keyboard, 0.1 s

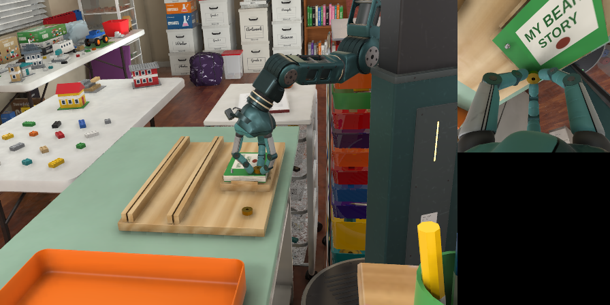R 33 498 1072, 1 100 0, 98 -1 21, 21, tips 0 -20 151, 16 9 152, -15 9 151. Base. Camera 1340, -3 39 92, 100 8 0

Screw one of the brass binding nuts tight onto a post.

> e4 x16
